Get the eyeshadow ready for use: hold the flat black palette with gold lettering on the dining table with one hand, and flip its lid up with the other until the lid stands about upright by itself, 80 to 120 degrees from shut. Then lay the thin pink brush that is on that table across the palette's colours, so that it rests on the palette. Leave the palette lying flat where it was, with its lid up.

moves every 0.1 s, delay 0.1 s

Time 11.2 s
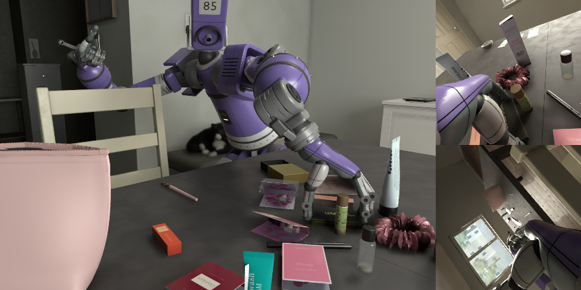C512 R401476530560440448516573434079t515499624i521593625m504594625r488594622e392532627 L551562389499599489402501519078t516499625i521407625m504405625r487406621e537498473

hold
L500501500
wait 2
L500491500
L500479500
L499462500
L498450502500501500500t499488500r501503500
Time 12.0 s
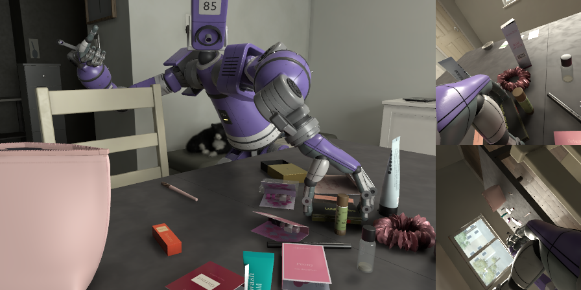C512 R401476530560440448516574434079t515499624i521593625m504594625r488594622e392532627 L551556389499599489402501520078t516499625i521407625m504406625r487406621e539494473

L492446508499505502500
L486450516498508503500
L477458525497512505500e548480520
L470468531497515507500e550498520
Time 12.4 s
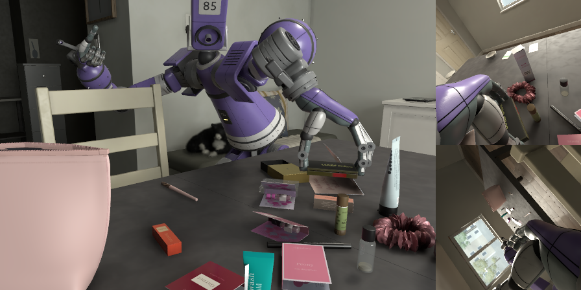C512 R401476530560440448516573434079t515499624i521593625m504594625r488594622e392532627 L548537392496599488403499526078t515499624i521407625m504406625r488406621e548484477

L466476534496517508500
L464479536496517508500
L464480536496517508500
L464480536496518508500
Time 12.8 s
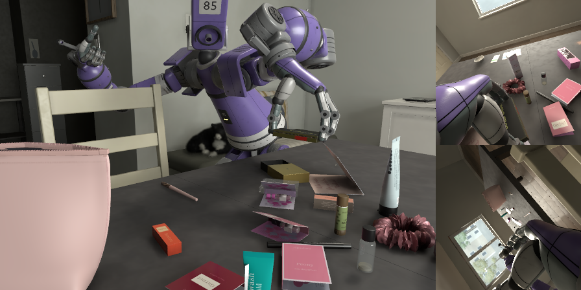C512 R401476530560440448516573434079t515499624i521593625m504594625r488594622e392532627 L534526406483597484412492547078t515499624i521407625m504406625r488406621e567487485

L464480536496519508500
L465481536497518508500
L464481536497518508500
L464481536496518508500
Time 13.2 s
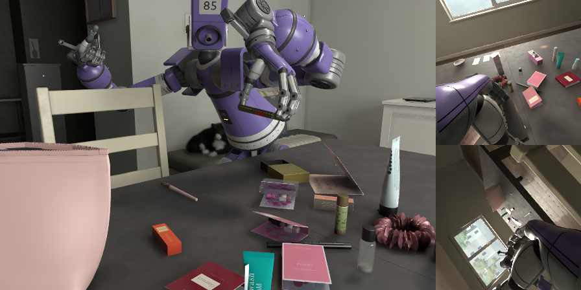C512 R401476530560440448516574434079t515499624i521593625m504594625r488594622e392532627 L517516423466593484431487571078t515499624i521407625m504406625r488406621e573501486

L464481535496518508500
L464481535497518508500
L464480536497519508500
L464480536496519508500
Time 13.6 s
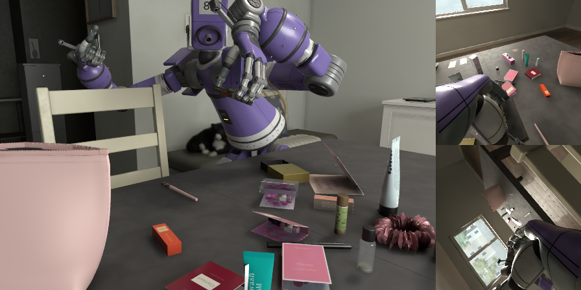C512 R401476530560440448516573434079t515499624i521593625m504594625r488594622e392532627 L504509436455588487449486585078t515499624i521407625m504406625r488406621e573502487

L463480536496519508500
L463480535497518508500
L463480534497518508500
L464481534496519508500
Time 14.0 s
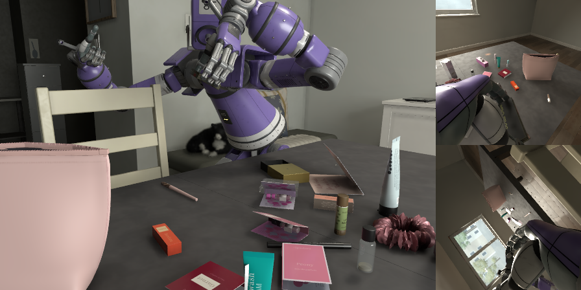C512 R401476530560440448516573434079t515499624i521593625m504594625r488594622e392532627 L488500451443582495475488596078t515499624i521407625m504406625r488406621e573497487

L463481535496519509500
L463480535496519509500
L462479535496519509500
L462480535496518508500e493475502
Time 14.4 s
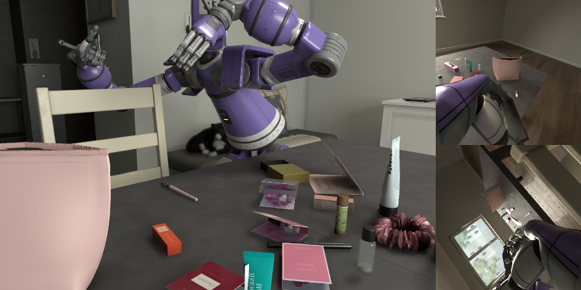C512 R401476530560440448516573434079t515499624i521593625m504594625r488594622e392532627 L473492466435575506501493600078t515499624i521407625m504406625r488406621e573488489

L462480535497518508500
L462480534497519508500t501488501r499503501
L461479535496519509500
L462480534496519509500
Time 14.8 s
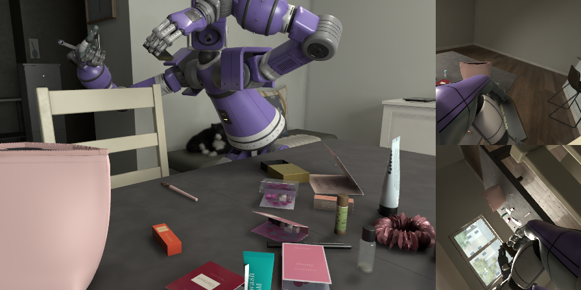C512 R401476530560440448516573434079t515499624i521593625m504594625r488594622e392532627 L456482483430568521531502595078t515499624i521407625m504406625r487406622e568473490

L462480534496518509500r500501500
L462480534496518508500
R502498498 L461480535496518508500
R505495496 L461480534497519509500
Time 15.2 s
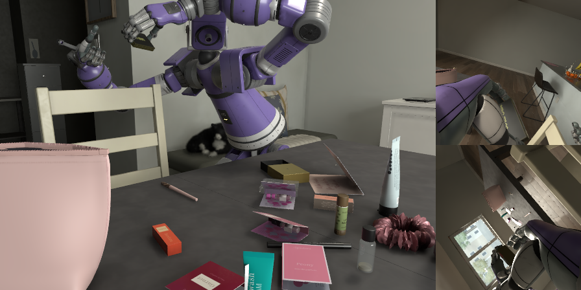C512 R401476530560440448516573434079t515499624i521593625m504594625r488594622e392532627 L443474496430563533550511586078t516499625i521407625m504406625r487406622e562465491

R509491493 L462479533497519509500
R511488490 L461479533497518509500e465485496
R512488489 L463481532496517508500e463490494
R512488489 L467483529497515507500e465494494
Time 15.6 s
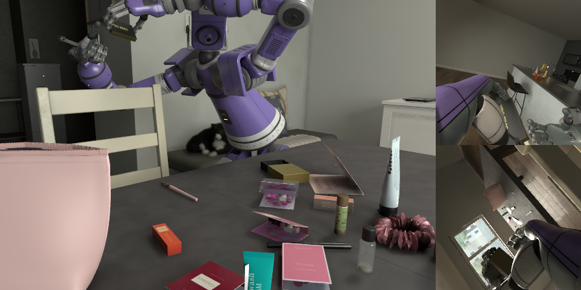C512 R405472528560440448516573434079t515499624i521593625m504594625r488594622e391530625 L427466511433558547569523569078t516499625i521407625m504406625r487406622e549457491

R510490491 L475486521498512506500
R507492494 L482490514499508504500
L491495506500504503500
R501499500
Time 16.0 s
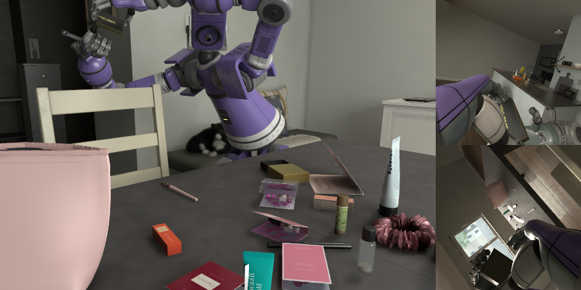C512 R409468524560440448516573434079t515499624i521593625m504594625r488594622e390528621 L417460521438555556578531555078t516499625i521407625m504406625r487406622e537455489

L500500500t499488500r501502500
hold
R500500500t500501500
R502499499
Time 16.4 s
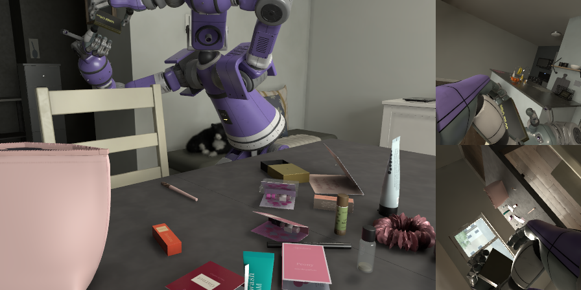C512 R409468524560440448516573434079t515499624i521593625m504594625r488594622e390528621 L416460521438554557578532554078t515499624i521407625m504406625r488406622e537455489

R503497497r500499500
R505495496t500501500i500499500m500499500
R506494495t500501500m500498500r500498500
R507493495t500505500i500497500r500499500
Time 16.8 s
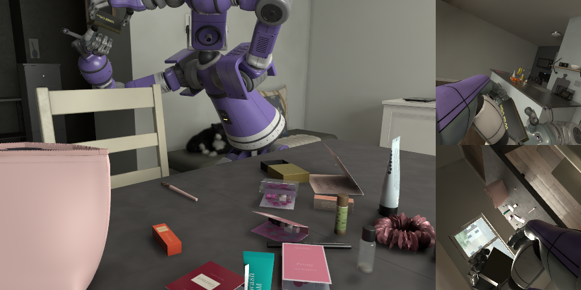C512 R410467523560440448516574434078t515501624i521593625m504594625r488594622e390526619 L416460521438554557578532554078t515499624i521407625m504406625r488406622e537455489

R507493495t500501500i500499500r500499500
R505495496m500499500
R503496497
hold
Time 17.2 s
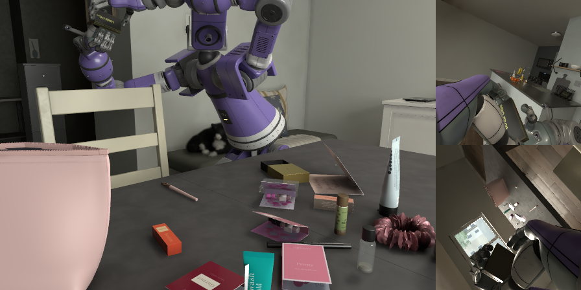C512 R412464521560440448516573434074t515503624i521591625m504592625r488593622e389525618 L416460521438554557578532554078t515499624i521407625m504406625r488406622e537455489

hold
hold
Rt500506500i500494500m500494500r500494500
Rt500511500i500489500m500489500r500489500
Rt500512500i500488500m500488500r500488500 Lt501488501i500507501r500502500
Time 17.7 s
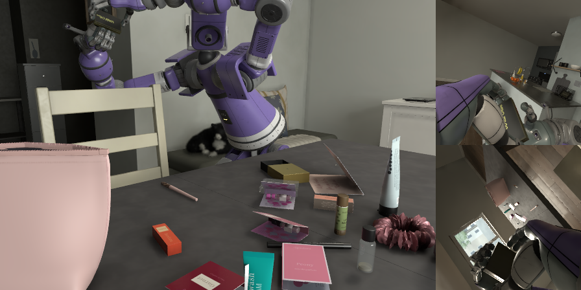C512 R413464520560440448516573434072t515503624i521590625m504591625r488591622e389525617 L416460521438554557578532554078t515499624i521407625m504406625r488406622e537455489

Rt500511500i500488500m500488500r500488500
Rt500499500i501500500m500501500r500496500
Rt500508500i500498500m500501500r500499500
Rt500516498i500495499m500500499r500499500
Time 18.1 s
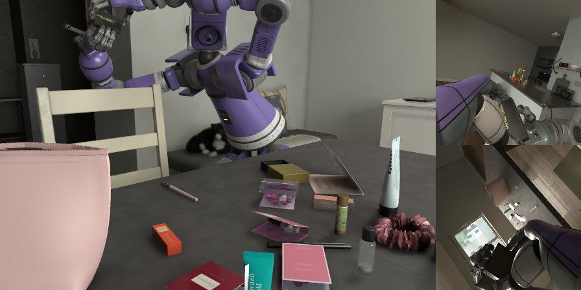C512 R413464520560440448516574434056t515510625i521581626m504581626r488580622e389525617 L416460521438554557578532554078t516499625i521406625m504406625r488406622e537455489

Rt501519498i500492499m500496499
Rt501520497i500488499m500493499
Ri500487499m500492499
hold
Lt498489500
Rm500494499
Lt498490500
L501498498500500499500t499491501i500506501m500502500
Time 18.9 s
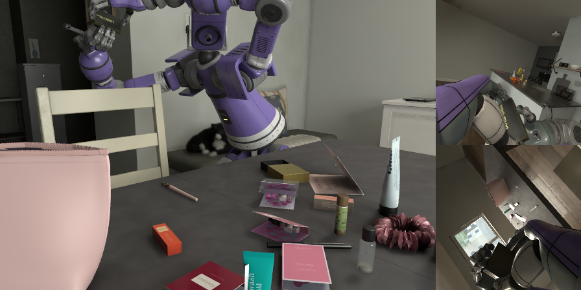C512 R413464520560440448516573434053t515513624i521580626m504581625r488581622e389525617 L416460521438554557578532554078t516499624i521406626m504406625r488406621e537455489

L504497496501499499500
L506496494501499499500t499492500
R501500500 L507496493501499499500t499492500i500505500m500501500
L506497493
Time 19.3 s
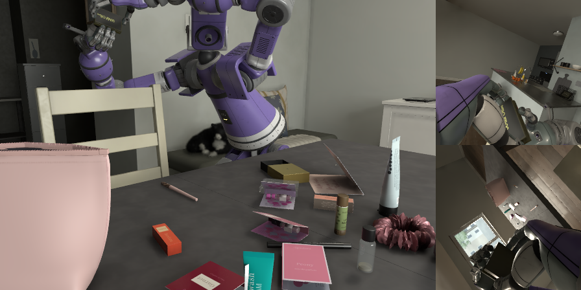C512 R413464520560440448516573434053t516513625i521580626m504581625r488581622e389525617 L418458519438554557578530556078t515499624i521406626m504405625r488407622e538456488

R500500500 L504498495501499499500t500496500i500502500m500501500
Lt500500501i500500501m500501500r500499500
L500500500500500500500t500501500i500499500m500499500r500498500
Lt500501500i500499500m500498500r500497500
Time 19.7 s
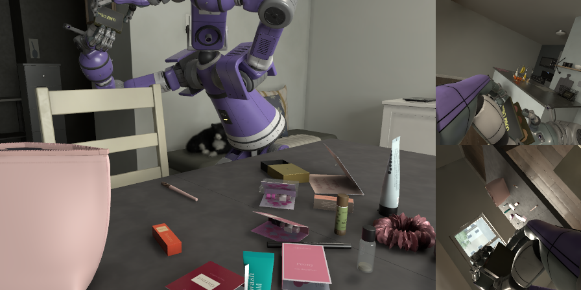C512 R413464520560440448516574434053t516513625i521580626m504581625r488581622e389525617 L419458518438554557577528557080t515500624i521405626m504405625r488407622e539457488

Lt500502500i500498500m500497500r500496500
hold
hold
Lt500501500r500499500
L499500502t500501500r500499500
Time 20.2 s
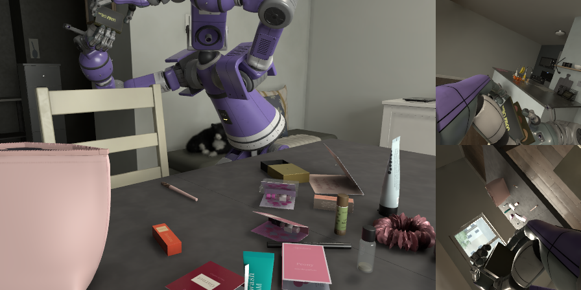C512 R413464520560440448516574434053t516513625i521580626m504581625r488581622e389525617 L419458518438554557577529557085t515503624i521403626m504403625r488403622e539457488

L497501504
Rt499520497i499488498r501497499 L496501505
Li500499500
hold
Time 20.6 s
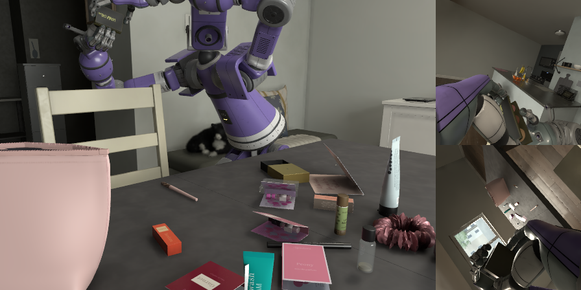C512 R413464520560440448516573434053t515513625i521580625m504581625r488581621e389525617 L418458520438554557577529556086t515504624i521403626m504403625r488402622e538456489

hold
Rt500517497i500490499 Lt500494500i500505500m500506500r500505500
Rt500516498m501495499r500498500 L501499500t500489500i500510500m500511500r500511500
Rt500515498i500491499 L502499499t500489500i500510500m500512500r500512500
Rt500514498i500492499 Lt500499500i500498500m500501500r500499500
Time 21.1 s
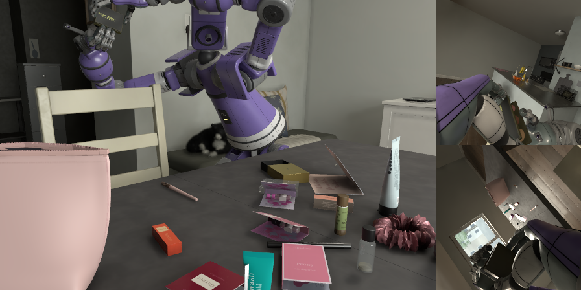C512 R413464520560440448516573434053t515512624i521580625m504581625r488581621e389525617 L418458519438554557577529557077t515500624i521409626m504407625r488408622e539456489

Rm500496500 L502499498t501494501i500498500m500501500r500499500
Rt501514499 L503499496501500499500t501489501i499501500m500502499r500499500
Rt501513499 L506499493502499499500t501488501i499505501m500504500
Ri499493500 L508500490502499499500m500505500r500502500
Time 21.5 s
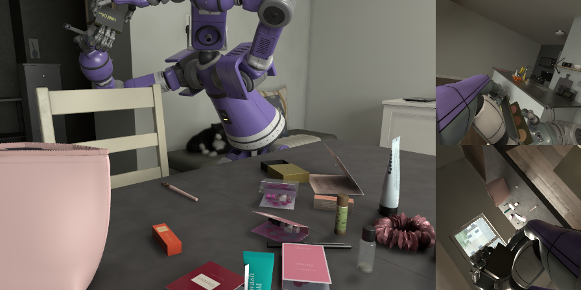C512 R413464520560440448516574434053t515512624i521580625m504581626r488581621e389525617 L419458518438554557577528557077t515498624i521407626m504406625r487409622e540457488

L508501489501499499500t500489501i500506501m500507500
L507502488r500502500
Ri500492499 L506504488
Rt500513499m500496499 L505505489
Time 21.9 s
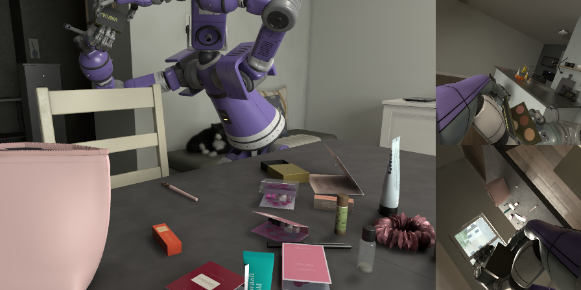C512 R413464520560440448516573434054t515512624i520580626m504581626r488581622e389525617 L423458514438554557577526558074t515497625i521406626m504410625r488411622e542461486

L504507490t500489500i500508500m500501500r500502500
L503507491
L502507494
L501505496t499493500i500506501r500501500
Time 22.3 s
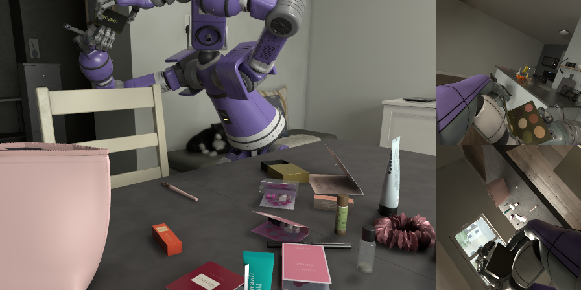C512 R413464520560440448516574434053t514512624i521581625m504581625r488581622e389525617 L424461510438554558577526558070t516495625i521408626m504412625r488413622e544464485

Lt499503500i500497500r500499500
Lt500508500i500493500
Lt500509500i500493499m500499500r500498500
Lt500507500i500494500m500498500r500497500
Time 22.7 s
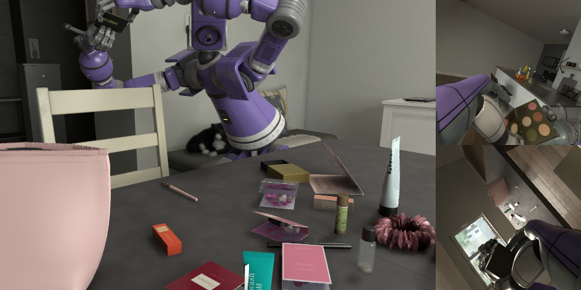C512 R413464520560440448516574434053t514512624i521581625m504581625r488581622e389525617 L424462509438554557577526558067t516492625i521409626m504411625r488412622e544464484

Lt499505500i500496500m500497500r500496500
Lt499508500i500493500m500490500r500489500
Rt502513499 Lt499510499i500492499m500487500r500489500
Lr500490500
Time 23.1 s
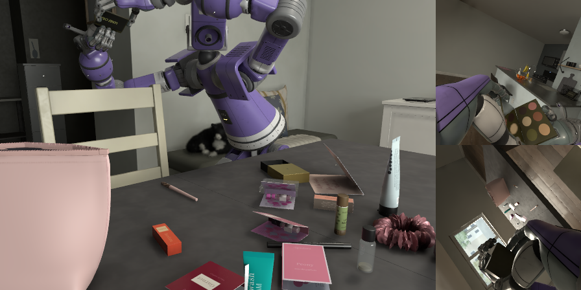C512 R413464520560440448516574434053t514512624i520581625m504581625r488581622e389525617 L424462509438554557577526558083t516502625i521401626m504407625r487407622e544464484

Lt500504499i500499500r500494500
hold
hold
Lr500501500
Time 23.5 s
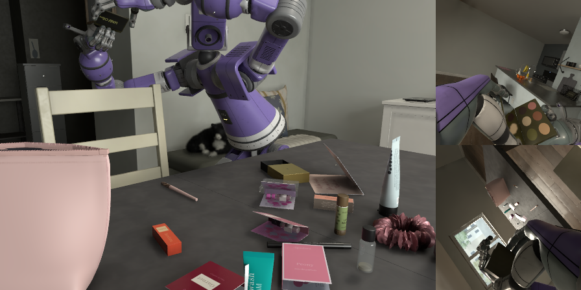C512 R413464520560440448516574434053t516512624i520581625m504581625r488581621e389525617 L424462509438554557577526558096t515510624i522397625m504397625r487396622e544464484

L498497504499501500500m500499500r500500499
L496492509499502499500t500501500i500499500r500499500
L493488516498503499500
L489486522497504499500t500499500i499501500m500501500r500501500
L486493522498503499500
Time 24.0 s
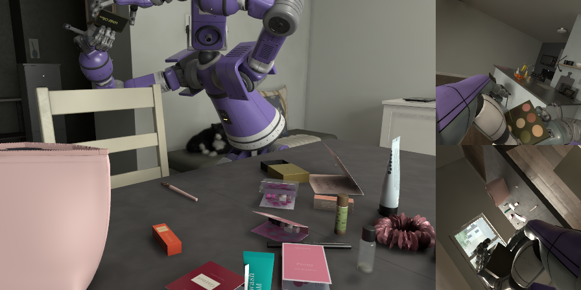C512 R413464520560440448516574434053t516512624i520581625m504581625r488581621e389525617 L423459513440555558579526556096t515511624i522396625m504396625r487395622e542462485

L484502519499502499500m500502500r500502500
L488506513i500498499
L492506507
L497504503
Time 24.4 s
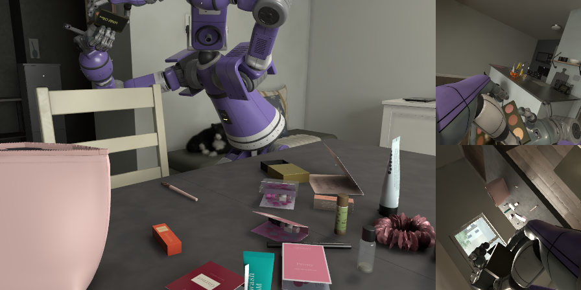C512 R413464520560440448516573434053t516512624i520581625m504581625r488581621e389525617 L417459521443558559581527552094t515509624i520402626m504398625r487397622e535456488

Rt499513499
L500500500
hold
Lt500497500m500503500r500503500
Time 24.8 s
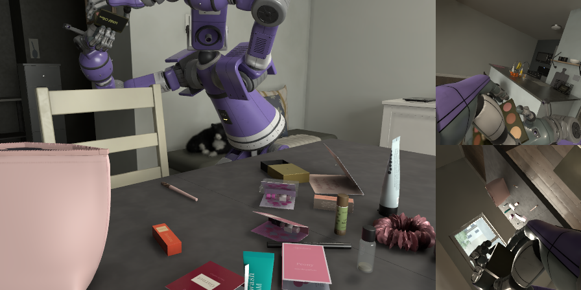C512 R413464520560440448516574434053t515512624i520581625m504581625r488581621e389525617 L416460521443557559581527552093t515508624i520402627m504398625r487397622e535456488

Lt500491500i501502499m500509500r500508500
Lt500487500i501505499m500512500r500512500
Lt500494500i500506499m500505500r500510500
Li500504499r500504500
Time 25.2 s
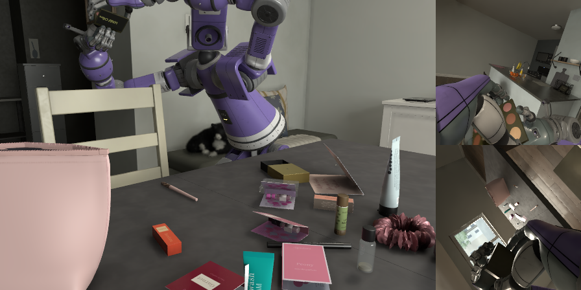C512 R413464520560440448516574434053t515512625i520581625m504581625r488581621e389525617 L416460521443557559581527552080t515501624i521405626m504406625r487405622e535456488

Lt500492501i500498500m500502500r500501500
Lt500484501i500501501m500504500
Lt500480501i500504502m500505500r500502500
Li500506501
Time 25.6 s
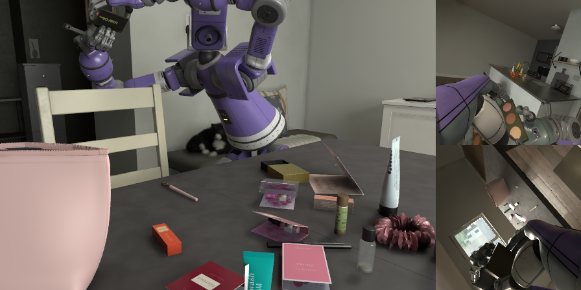C512 R413464520560440448516574434053t515512625i520581625m504581625r488580621e389525617 L416460521443557559581527552079t516499624i521405626m504406625r487406621e535456488

Li500507501m500507500
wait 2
Rt500506500i500496500m500498500r500499500 Li500506501r501504500
Rt499500500i500499500m500499500r500499500
Rt500499500i500501500m500501500r500501500
Rt500499500i500502500m500502500r500502500
Rt500498500i500503500m500503500r500503500
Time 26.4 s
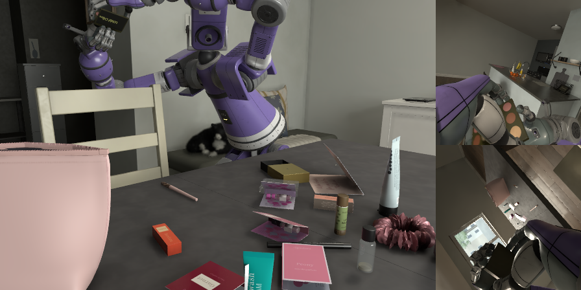C512 R413464520560440448516574434056t516510625i520581625m504581626r488580621e389525617 L416460521443557559581527552077t516499625i521406627m504406625r488406621e535456488

Rt500497500i500503500m500503500r500504500
Rt500492500i500508500m500508500r500509500
Ri500508500m500508500r500509500
hold
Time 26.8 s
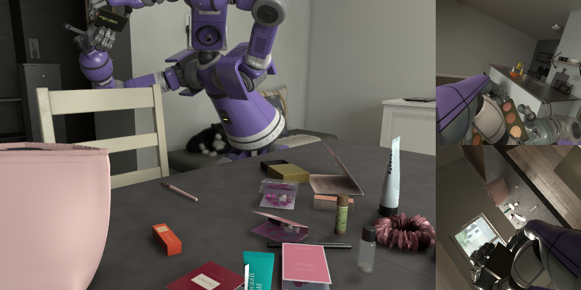C512 R413464520560440448516573434064t516507625i520586626m504586626r488586622e389525617 L416460521443557559581527552077t516498625i521406627m504406625r488406621e535456488

Rt499498500 Lt498483500m501507500r500504501
hold
hold
Li500505500r500503500
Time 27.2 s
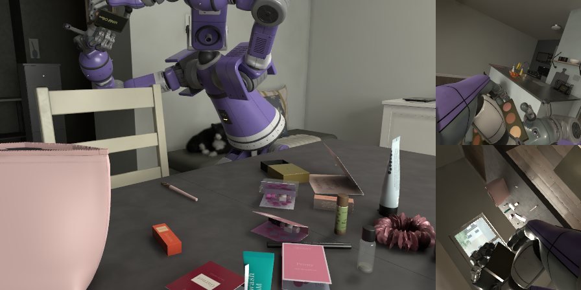C512 R413464520560440448516573434075t515502625i520592625m504592626r488592622e389525617 L416460521443557559581527552077t515498625i521406627m504406625r487406622e535456488

hold
hold
R496505504t500499500i501501500m500501500r500502500 L506494495
R490510509t500496500i501504500m500504500r500504500 L514489488500498500500
